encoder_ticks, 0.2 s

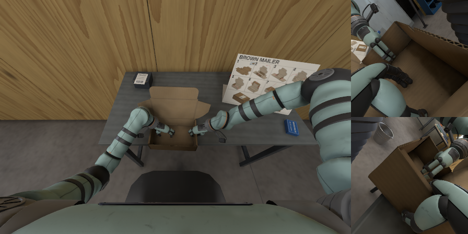R joints 85 48 -125 105 -12 -2 77, 377 -114 819, 11 0 -99, 4 100 0, 5, tips 14 39 100, 17 56 105, 4 56 105. L joints 20 13 -23 95 83 -102 -28, 378 61 814, 0 -1 -100, 4 100 -1, 52, tips 13 -10 104, 18 -74 105, 4 -77 105. Torso joints 309. Base. Head 0 53. Camera 94 2 1426, 56 0 -83, 0 -100 0
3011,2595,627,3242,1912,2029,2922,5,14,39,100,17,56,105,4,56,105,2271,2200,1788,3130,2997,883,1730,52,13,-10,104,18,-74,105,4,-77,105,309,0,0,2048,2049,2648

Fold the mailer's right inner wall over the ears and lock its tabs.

2969,2636,669,3240,1882,2063,2893,0,15,49,96,17,37,98,4,45,101,2260,2197,1799,3106,2990,897,1692,59,13,-4,105,18,-75,105,4,-75,105,308,0,0,2048,2048,2648
